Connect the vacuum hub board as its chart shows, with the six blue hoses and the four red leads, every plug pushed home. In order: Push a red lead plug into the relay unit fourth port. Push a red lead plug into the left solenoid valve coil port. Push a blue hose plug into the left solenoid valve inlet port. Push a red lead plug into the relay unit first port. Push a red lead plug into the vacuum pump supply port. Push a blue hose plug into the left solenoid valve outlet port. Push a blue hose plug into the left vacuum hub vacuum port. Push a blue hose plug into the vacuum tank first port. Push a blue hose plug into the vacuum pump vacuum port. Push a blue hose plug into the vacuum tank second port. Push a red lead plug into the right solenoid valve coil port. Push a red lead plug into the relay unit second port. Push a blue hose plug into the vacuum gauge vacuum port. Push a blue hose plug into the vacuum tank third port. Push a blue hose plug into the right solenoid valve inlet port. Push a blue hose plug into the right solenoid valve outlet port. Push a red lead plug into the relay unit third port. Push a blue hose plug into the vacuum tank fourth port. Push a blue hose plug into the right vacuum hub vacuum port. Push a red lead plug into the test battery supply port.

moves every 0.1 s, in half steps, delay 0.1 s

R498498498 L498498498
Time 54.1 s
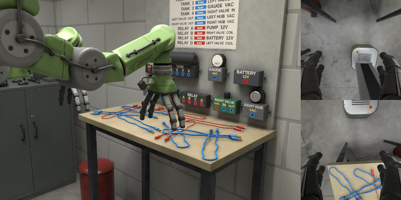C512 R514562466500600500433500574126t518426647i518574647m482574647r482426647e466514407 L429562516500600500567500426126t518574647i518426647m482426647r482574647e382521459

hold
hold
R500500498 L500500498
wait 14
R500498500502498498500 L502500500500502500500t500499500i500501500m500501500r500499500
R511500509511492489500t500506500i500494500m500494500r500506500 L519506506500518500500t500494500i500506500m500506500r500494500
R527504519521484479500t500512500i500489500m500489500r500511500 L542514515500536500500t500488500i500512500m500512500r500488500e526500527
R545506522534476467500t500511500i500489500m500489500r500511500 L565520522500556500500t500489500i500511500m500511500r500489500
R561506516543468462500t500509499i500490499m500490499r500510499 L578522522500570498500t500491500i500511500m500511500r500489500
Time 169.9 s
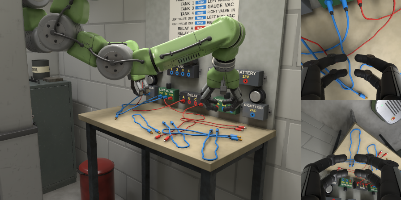C512 R560552465507591540401500517013t518485630i518514630m482515630r482486630e481513445 L490573618522597513552500414014t518515631i518485631m482485630r482515631e427502554

L435532452503434496500
L428536447504436497500
L426538443502436498500
L426536443502440500500
L433532450502450500500
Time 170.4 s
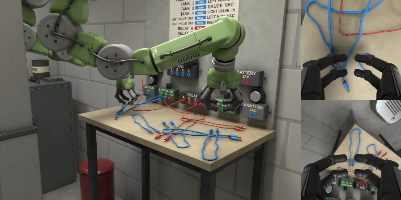C512 R560552465507591540401500517013t518485630i518514630m482515630r482486630e481513445 L475580607515595526588500452014t518515631i518485631m482485630r482515631e413508535

L446526459502460500500
L469516476502476500500
hold
hold
hold
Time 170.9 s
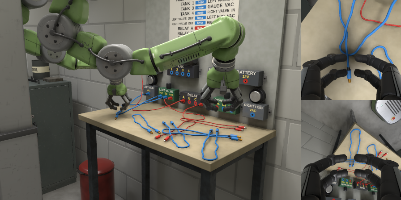C512 R560552465507591540401500517013t518485630i518514630m482515630r482486630e481513445 L464586598507595531598500480014t518515631i518485631m482485630r482515631e405510527

hold
hold
hold
L496500499
hold
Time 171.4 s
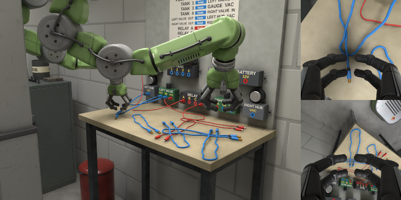C512 R560552465507591540401500517013t518485630i518514630m482515630r482486630e481513445 L464586598507595531598500480014t518515631i518485631m482485630r482515631e405509527

hold
hold
L492514501500490500500t500501500m500499500r500501500
L486528504500480500500
L486534504500482500500
L494528503
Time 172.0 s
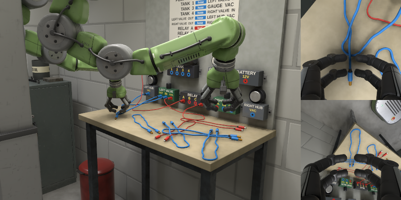C512 R560552465507591540401500517013t518485630i518514630m482515630r482486630e481513445 L462590599504595531599500488015t518516631i518485631m482485631r482516631e406510527

L496524501500498500500
L498516500
L498508498
L498502498
hold
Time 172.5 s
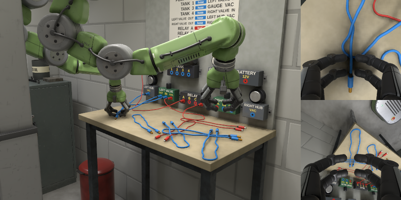C512 R560552465507591540401500517013t518485630i518514630m482515630r482486630e481513445 L462595599503595531600500490015t518516631i518485631m482485631r482516631e407512528

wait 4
L500498500
hold
hold
L498500500
hold
Lt500495500i500505500m500505500r500494500
L496500499
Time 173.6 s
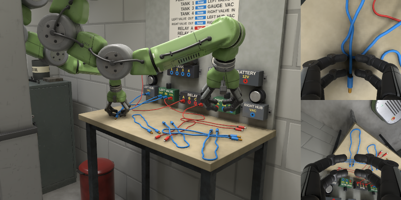C512 R560552465507591540401500517013t518485630i518514630m482515630r482486630e481513445 L462594599503595531600500490015t518516631i518485631m482485631r482516631e407512529

Lt500495500i500505500m500505500r500494500
Lt500496500i500505500m500505500r500494499
Lt500497500i500505500m500502500r500499499
Lt500496500i500505500m500500499
Lt500496500i500505500m500500499
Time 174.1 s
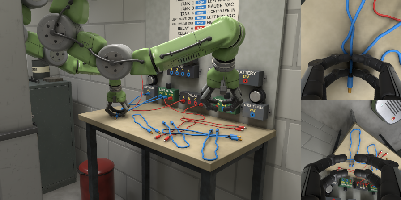C512 R560552465507591540401500517013t518485630i518514630m482515630r482486630e481513445 L462595599503595531600500490000t518508631i518493631m482490631r482511632e407512528

Lt500496500i500505500
L503494490500496500500t500495500i500506500
L512488472500490500500t500495499i500506499
L517492461500486500500t500498498i500504498
L517506463500486500500t500494495i500510493m500507497r500493497
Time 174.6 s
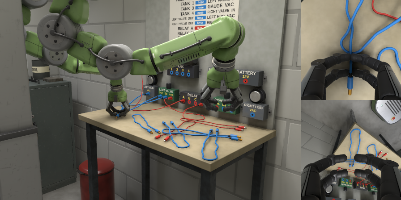C512 R560552465507591540401500517013t518485630i518514630m482515630r482486630e481513445 L464593595502595531600500495000t518506633i518494634m482489631r482511631e407512528

L511514474500490500500t500491492i500515489m500512493r500488493
Lt500488491i500518487m500515491r500485491
L499502496t500489492
hold
hold
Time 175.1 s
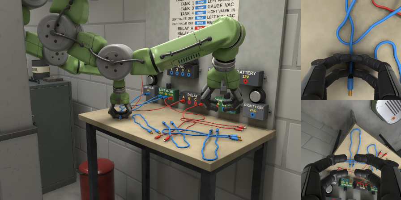C512 R560552465507591540401500517013t518485630i518514630m482515630r482486630e481513445 L466595591500595532600500500000t518505631i518495632m482491630r482509630e408512527

hold
Lt500491494i500515490m500512493r500487493
L498500500500498498500t500499497i500505495m500505497r500495497
Lt500508499i500494498m500497500r500503500
L498500498t500510500i500489499m500494501r500506501
Lm500493501r500507501
Lm500495501r500506501
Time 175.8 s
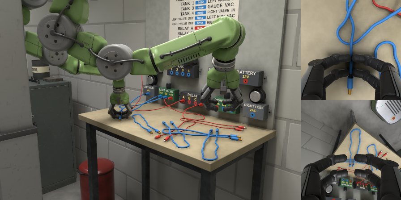C512 R560552465507591540401500517013t518485630i518514630m482515630r482486630e481513445 L466595591500595531600499501005t518512630i518491630m482488630r482512630e408512527

L498502500492500501500r500505500
L498504500482500500500m500498501
L498504500478500501500
L498504498476500499500m500498501r500500501
L497504496476500499500r500499501
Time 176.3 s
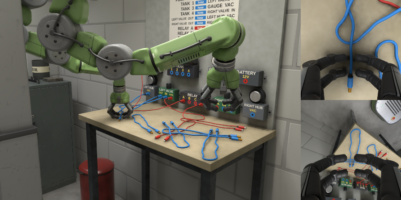C512 R560552465507591540401500517013t518485630i518514630m482515630r482486630e481513445 L466596591500598522600500501016t518516631i518484631m482484630r482518630e410511530

L497504496478500501500r500498501
L498506498480500501500
L498506498480500501500m500499501
hold
hold
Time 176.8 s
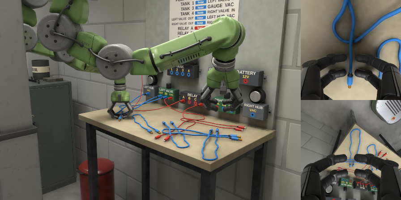C512 R560552465507591540401500517013t518485630i518514630m482515630r482486630e481513445 L466597590500600502600500501016t518516631i518484631m482483630r482516630e414509537

Lm500500501
hold
Lt500498500i500503500m500502500r500497500
L497502496t500495500i500505500m500505500r500495500
L497500496500500500500i500505500r500495500
L497498496t500496500i500505500m500505500r500495500
Lt500497500i500505500m500505500r500495500
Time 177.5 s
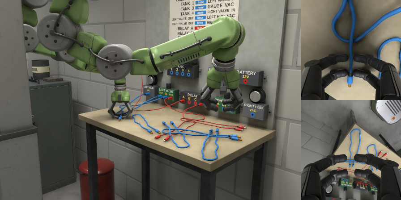C512 R560552465507591540401500517013t518485630i518514630m482515630r482486630e481513445 L466597589500600500600500501007t518511631i518488630m482487631r482512631e415509537

Lt500497500i500505500m500501500r500501500
Lt500496500i500505500m500499500r500501500
Li500506500
Lt500497497i500506496m500505497r500494497
Lt500491493i500515490m500516491r500485491
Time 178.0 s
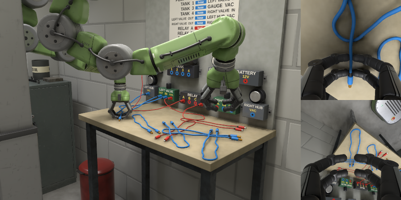C512 R560552465507591540401500517013t518485630i518514630m482515630r482486630e481513445 L466596589500600500600500502002t518509632i518491632m482488631r482511631e415509537

Lt500485488i500523482m500523484r500478484
Lt500483488i500525481m500524483r500477483
Lt500484489m500522485
Lr500478486
Lt500485490i500524483m500521486
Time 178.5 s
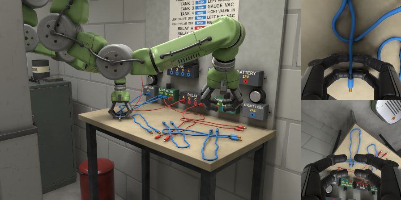C512 R560552465507591540401500517013t518485630i518514630m482515630r482486630e481513445 L466597589500600500600500502001t518508629i518492630m482492628r482508628e415509537

L498496500t500490493i500518488m500515491r500484491
L498494500t500500498i500504496m500503498r500497498
Lt500506501i500494501m500494502r500506502
Lt500507502i500492501m500493502r500508502
Lt500507502i500491502m500493502r500508502
Lt500503501i500496501m500496501r500504501
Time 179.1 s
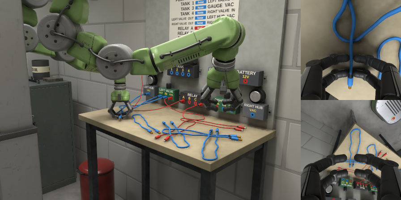C512 R560552465507591540401500517013t518485630i518514630m482515630r482486630e481513445 L466596589500600500600500502009t518513630i518488630m482487630r482513630e415509537

Lm500499500r500501500
Lt500499500r500499500
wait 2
L497498496t500495500i500505500m500505500r500495500
hold
L497498496t500496500i500505500m500505500r500495500
Lt500497500i500505500m500505500r500495500
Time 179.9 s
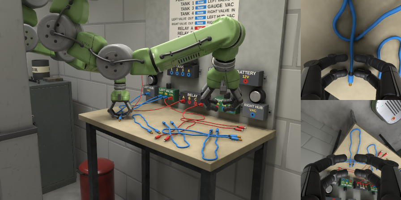C512 R560552465507591540401500517013t518485630i518514630m482515630r482486630e481513445 L466596589500600500600500502009t518512631i518487631m482487631r482513631e414508537

Lt500497500i500505500m500502500r500497500
Lt500496500i500505500m500500499r500500499
Lt500495499i500506499m500499499
Lt500499499i500502499m500501500r500498499
Lt500495496i500510494m500509496r500490496
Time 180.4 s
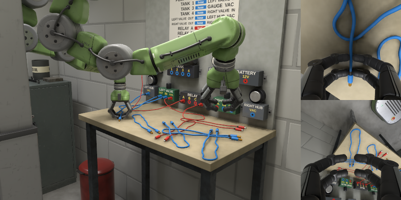C512 R560552465507591540401500517013t518485630i518514630m482515630r482486630e481513445 L466596589500600500600500502003t518510632i518490632m482488631r482511631e414508537

Lt500491493i500514490m500514492r500486492
Li500514491m500513493r500488493
Lm500512493
L500496500m500512493r500488493
L500482500i500515491m500513493r500487493
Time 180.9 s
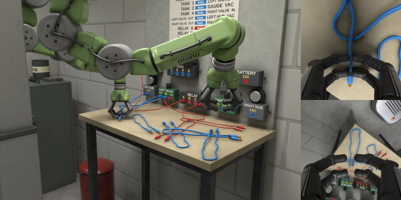C512 R560552465507591540401500517013t518485630i518514630m482515630r482486630e481513445 L466596589500600500600500502002t518509631i518491631m482490630r482509630e414508537

L503464504t500491494m500513492r500487492
L507446509i500516490m500514492r500486492e503486504
L514436514t500490494e507484507
L516442514e509486509
L511456511e509494509
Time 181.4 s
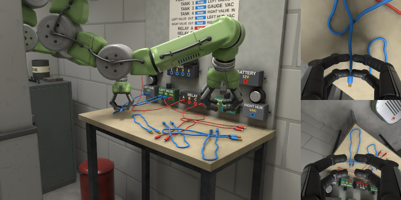C512 R560551465507591540401500517013t518485630i518514630m482515630r482486630e481513445 L468584591500600501600500501002t518509631i518491631m482490630r482509630e415506537

L505474505e505500505
Le503502504
hold
hold
hold
L498500500
